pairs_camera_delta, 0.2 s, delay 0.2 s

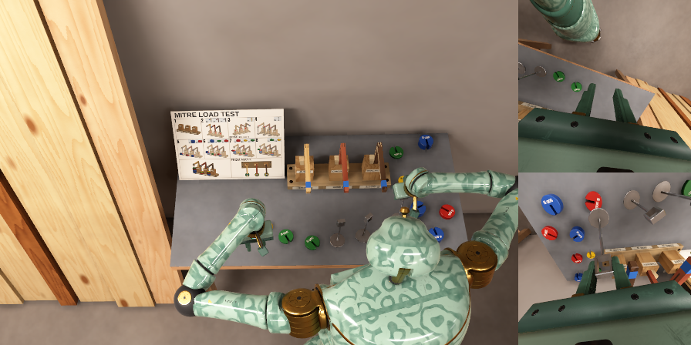R 487 73 1885, 0 20 98, -99 16 -3, 27. L -10 232 1760, 5 54 84, -99 13 -2, 33. Base. Camera 1961, -5 -48 -87

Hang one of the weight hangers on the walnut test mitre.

R: position x=-52 y=+21 z=+7 rotation rx=+7.0 ry=+3.5 rz=+6.4 grip=-5 | L: position x=+0 y=+0 z=+0 | base forward=+0 left=+0 turn_left=+0.0
